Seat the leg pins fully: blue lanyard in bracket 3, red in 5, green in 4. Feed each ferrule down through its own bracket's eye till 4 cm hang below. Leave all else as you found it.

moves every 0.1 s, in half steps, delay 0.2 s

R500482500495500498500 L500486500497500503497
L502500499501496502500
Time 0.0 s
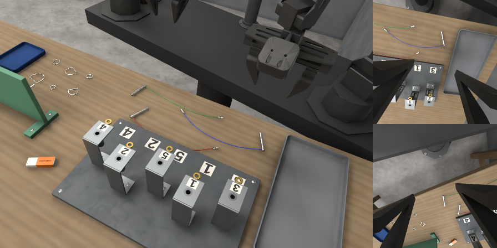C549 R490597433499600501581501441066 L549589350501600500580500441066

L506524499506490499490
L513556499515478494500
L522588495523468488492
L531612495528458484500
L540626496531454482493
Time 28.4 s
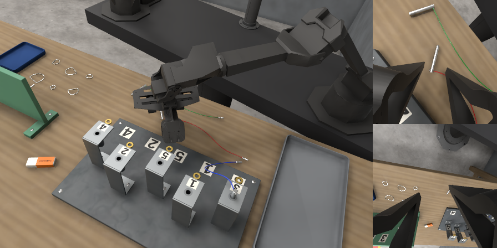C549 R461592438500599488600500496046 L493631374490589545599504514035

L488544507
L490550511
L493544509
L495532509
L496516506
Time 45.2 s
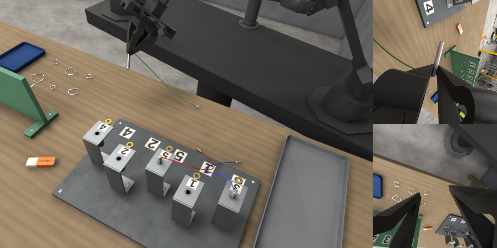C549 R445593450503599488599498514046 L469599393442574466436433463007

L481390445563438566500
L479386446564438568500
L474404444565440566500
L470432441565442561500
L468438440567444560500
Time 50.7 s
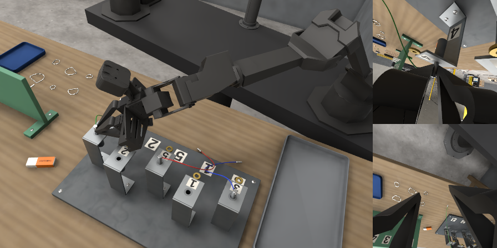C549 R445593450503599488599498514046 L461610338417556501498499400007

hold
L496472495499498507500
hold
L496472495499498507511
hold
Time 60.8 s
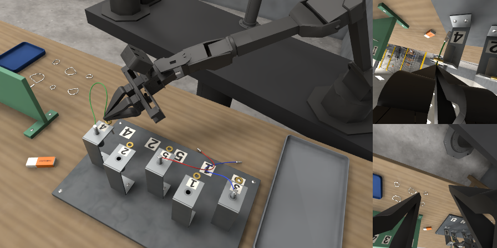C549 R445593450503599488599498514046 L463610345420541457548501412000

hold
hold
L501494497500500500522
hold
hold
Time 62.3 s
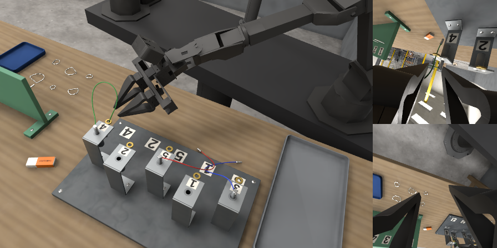C549 R445593450503599488599498514046 L472606349423547458547499412022

L529428527514500492500
L518428521511500500500
hold
L503428507
hold
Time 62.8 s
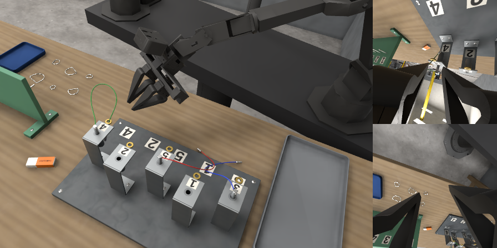C549 R445593450503599488599498514046 L477606352430561463547501412022

hold
L491460499492492508500
L483492496487484501500
L475514493479474502500
L470538491471468504500
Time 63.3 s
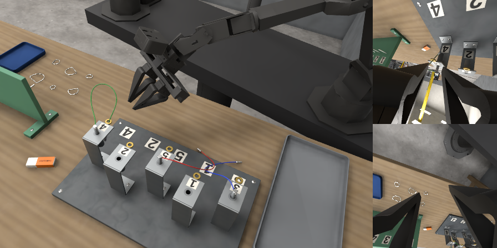C549 R445593450503599488599498514046 L477604352431560459551500414022

L466536486465468515500
L462526484459472526500
L458516472458480538500
L453508466457490542497
L449498463465500539500
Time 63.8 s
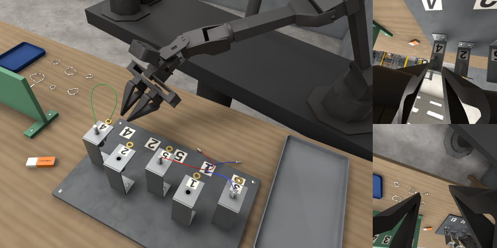C549 R445593450503599488599498514046 L472615349438543435569491428022

L448492466472506532500
L456484464
L467480469
L477478477
L486476487496502506481
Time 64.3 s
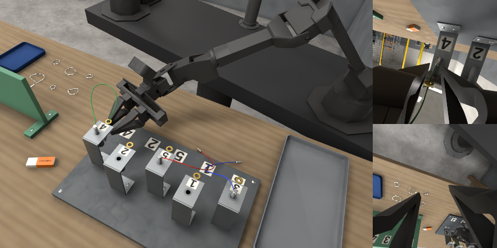C549 R445593450503599488599498514046 L463618342432521430570493429019

hold
hold
hold
L497480497
L500492500
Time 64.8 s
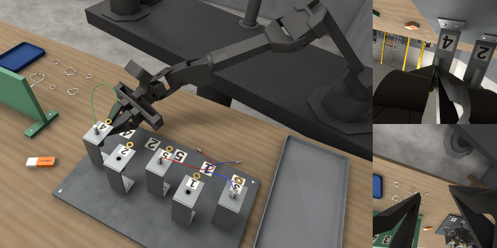C549 R445593450503599488599498514046 L462618342431520430570492429003

L503508503499500503500
L504520505
L503526503
L502516504
hold
hold
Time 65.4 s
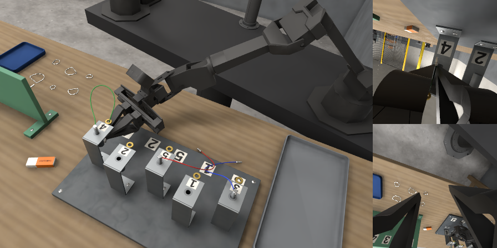C549 R445593450503599488599498514046 L463623342431520430570493429003

hold
L499488503496500502518
hold
hold
hold
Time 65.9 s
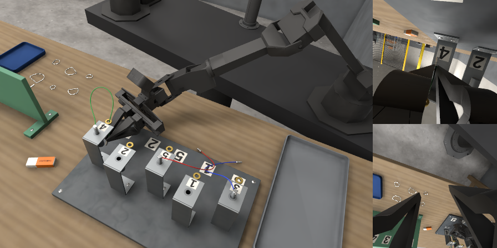C549 R445593450503599488599498514046 L463624342431520430570493429021

L499480503
L505452507499500507500
L514424512498500512500
L532410519501494513500
L545394524504486515500
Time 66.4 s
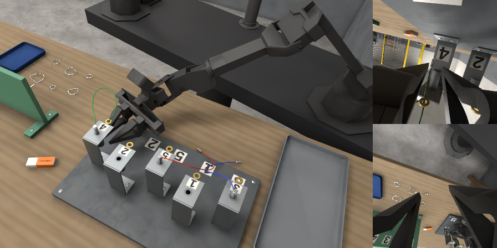C549 R445593450503599488599498514046 L463625342431521430570492429021

L555394518512470517500
L564410507520456515500
L572424495528444510500
L579434490535438507503
L581434487541436504500
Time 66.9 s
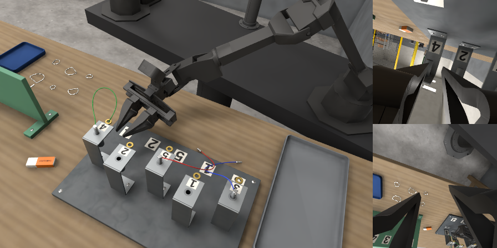C549 R445593450503599488599498514046 L473621345443525422580498441021

L584432488547438504500
L584434488554444503500
L584436488558448503500
L583438486561452504500
L581438487564458503500
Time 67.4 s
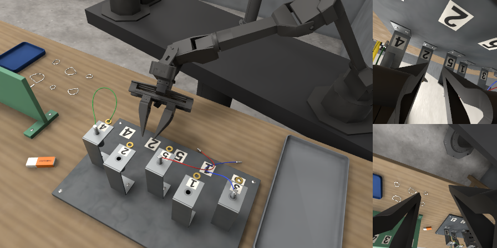C549 R445593450503599488599498514046 L492622342484556419598502481024

L583444490567466504500
L584448492570472505500
L582448493571478509500
L582450493575484511500
L577452493574490516500
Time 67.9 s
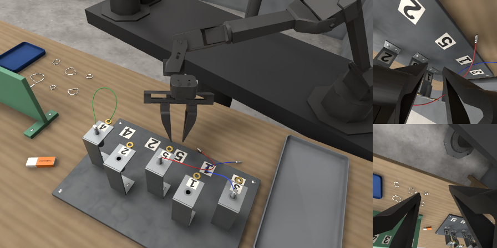C549 R445593450503599488599498514046 L508622340504587451600498505024

L573452493570494520500
L560450494558496523500
L547450497544498520500
L530450498525500518500
hold
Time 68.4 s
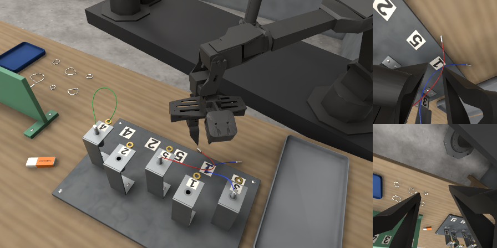C549 R445593450503599488599498514046 L521621339501600495600500509024

L507456501502500510500
hold
L502458499498498510500
L501464493499490518500
L501470487501480528500
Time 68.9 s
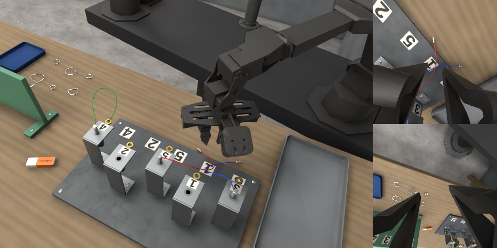C549 R445593450503599488599498514046 L523621339499600502600501509024

L503482481504468540500
L506492478508460549500
L509498476511454552500
L509504476511454552500
L505522482510464539500
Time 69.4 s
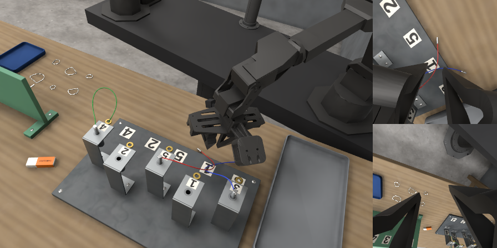C549 R445593450503599488599498514046 L524625338482598506596516525024

L498538490508476525500
L490532498
L487526501
L490520502
L493510503501498502476
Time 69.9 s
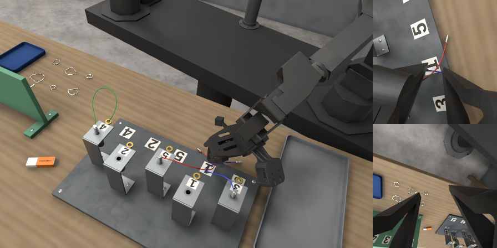C549 R445593450503599488599498514046 L524634335463593508584530545024

hold
hold
hold
L497490503499500503500
L496466506497500503500
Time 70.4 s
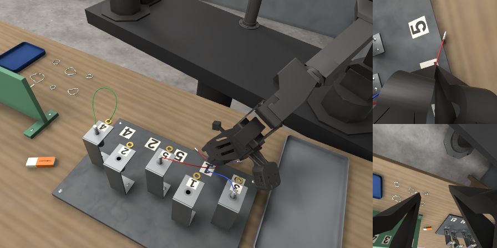C549 R445593450503599488599498514046 L524635336463593508584529545000

L495440513494500507500
L493426518
L493416518
L493426514
hold
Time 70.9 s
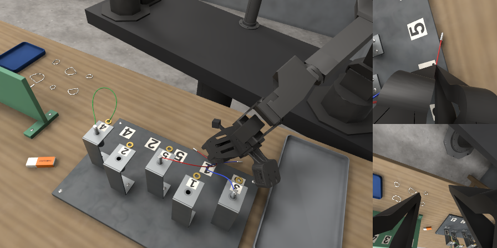C549 R445593450503599488599498514046 L524632338463593508584529546000

hold
hold
hold
hold
hold
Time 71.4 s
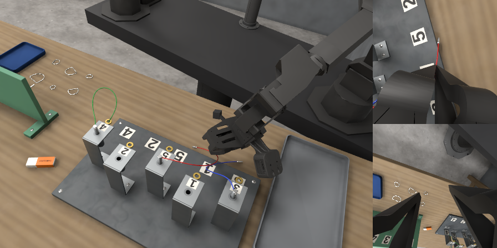C549 R445593450503599488599498514046 L524630339464593508584529546000

L482442495487510510500
L474426490478518509500
L462408488467534510500
L460398487457546507500
L458390488450556506500
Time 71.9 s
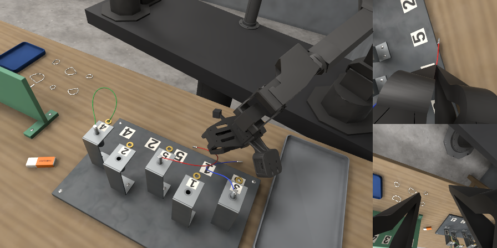C549 R445593450503599488599498514046 L523628338464593506586531540000

L458390490447560503500
L456404489447560499500
L456420489449560494500
L455422491449558492500
L457426490449558492500
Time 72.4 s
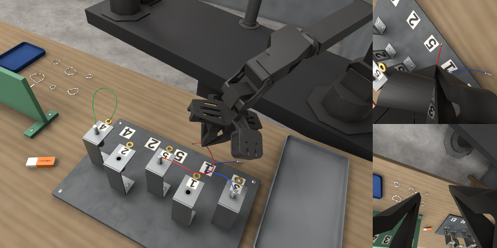C549 R445593450503599488599498514046 L515615336466594490594533490000

L457424490446558491500
L456420489444556491500
L455414487443554490500
L456414489443552490500
L455422487448546490500
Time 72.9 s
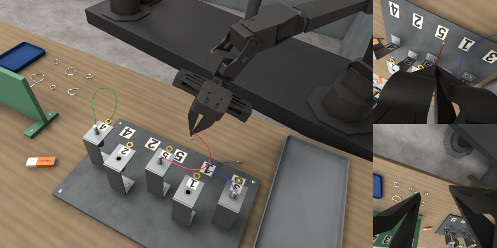C549 R445593450503599488599498514046 L508603334465589471583514446000

L455434482455538491500
L463452479469524494500
L471468478
L481478482
L489482490494502502500
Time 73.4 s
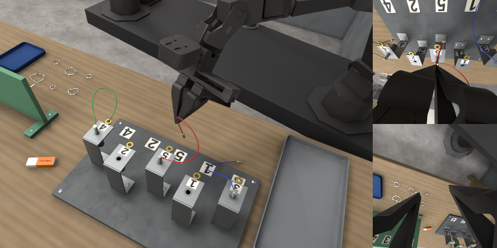C549 R445593450503599488599498514046 L501595331463582457568493427000

hold
hold
L498480494
L498476494497500508500
L499460492490500522500
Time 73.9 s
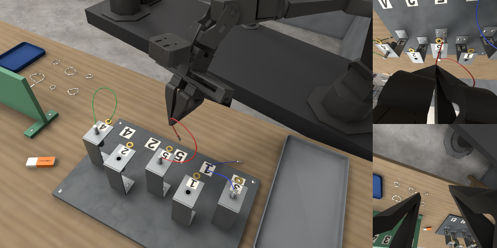C549 R445593450503599488599498514046 L499595330463582456567491426000

L500444489482500538500
L502432488477500549500
L502420490475500552500
L504428494479502542500
L503446497
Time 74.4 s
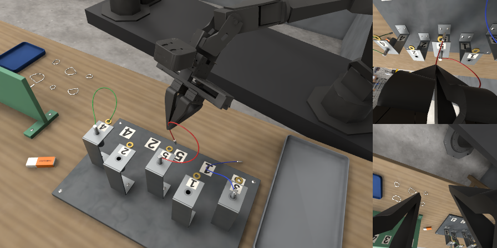C549 R445593450503599488599498514046 L498594329450571450569497427000

L503474497493502514500
L500500496496500506500
L500502496497500503500
hold
hold
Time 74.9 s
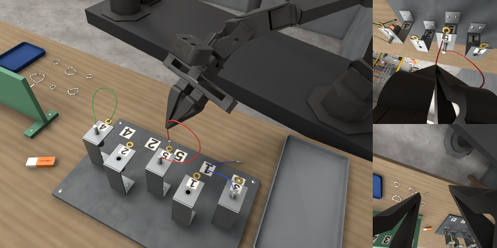C549 R445593450503599488599498514046 L498595328445565448568500427000

hold
L498498496
L498504494
L498508494
L499510494
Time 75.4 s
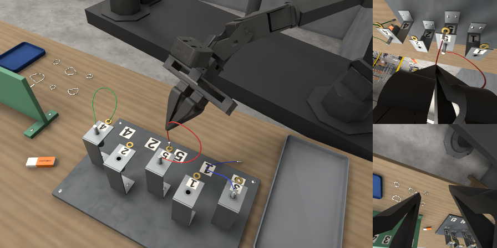C549 R445593450503599488599498514046 L498596328444564447568499427000

L499514498
L501520502
L502528504
L502532506499502503500
L503540507
